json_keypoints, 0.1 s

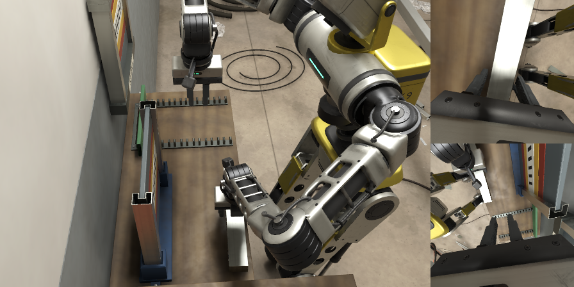R 368 -84 1072, -1 -8 -100, 98 -20 0, 23. L 306 48 769, -6 -23 -97, -97 24 0, 61. Base. Camera 548 744 1790, -18 -67 -72, -97 26 0
{"right": {"points": [369.1, -73.9, 1191.3, 346.6, -79.2, 1071.7, 388.5, -88.0, 1071.8]}, "left": {"points": [312.9, 76.7, 885.2, 266.7, 58.0, 768.8, 345.3, 39.0, 768.8]}, "base": [0.0, 0.0, 0.000]}

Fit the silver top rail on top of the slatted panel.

{"right": {"points": [350.3, -123.1, 1189.3, 327.1, -128.8, 1069.8, 369.0, -137.6, 1069.7]}, "left": {"points": [312.6, 76.9, 873.2, 266.6, 58.0, 756.7, 345.3, 39.0, 756.8]}}
